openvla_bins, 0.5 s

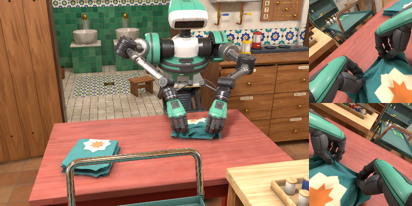R 133 114 1360, 24 89 40, 17 37 -91, 0, tips 15 47 121, 20 59 126, 5 57 125, -13 53 122, -28 54 109. L 241 117 1355, -20 88 43, 27 -37 89, 2, tips 16 -42 123, 20 -59 126, 3 -58 125, -13 -52 122, -28 -53 109. Base. Camera 644, -1 -93 -36

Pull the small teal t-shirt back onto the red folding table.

128 135 124 125 128 128 0 128 128 128 128 128 128 128 128 128 128 128 128 128 128 128 128 134 124 125 128 128 0 128 128 128 128 128 128 128 128 128 128 128 128 128 128 128 128 128 128
